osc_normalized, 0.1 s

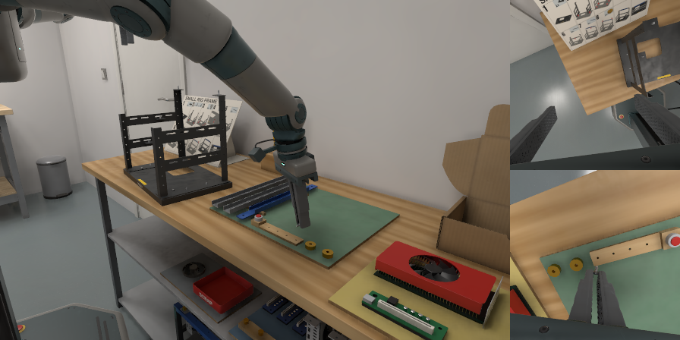R 650 -559 864, 18 -6 -98, 21 98 -2, 8. L 472 398 1307, 0 0 -100, 0 -100 0, 128. Base. Camera 204 -1102 1219, 48 82 -31, 86 -50 0

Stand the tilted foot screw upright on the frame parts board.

[-0.007, -0.008, 0.002, -0.029, -0.045, -0.184, 1.00, 0.000, 0.000, 0.000, 0.000, 0.000, 0.000, -1.00, 0.000, 0.000, 0.000]
